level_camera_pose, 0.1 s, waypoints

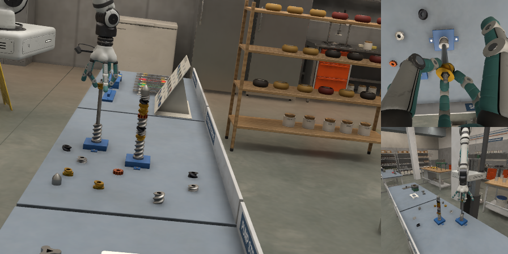R -289 424 2101, -1 100 2, 81 0 59, 30, tips 0 -22 147, 90 -29 145, 14 20 147, -14 19 146, -99 -32 140. Base. Camera 677, 3 25 97, 99 -13 0
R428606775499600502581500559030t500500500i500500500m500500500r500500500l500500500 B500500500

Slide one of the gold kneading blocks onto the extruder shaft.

R428606775493599514581498558016t500508496i499500500m494492496r506495497
